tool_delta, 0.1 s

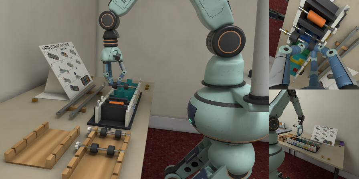R -81 221 860, 9 100 -2, -99 9 12, 12, tips 0 -25 146, 6 4 148, -8 4 148. Base. Camera 368, 2 28 96, 100 -7 0

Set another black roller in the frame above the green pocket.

R447504507500499500508t500522489i471483476m529484476 B500500500
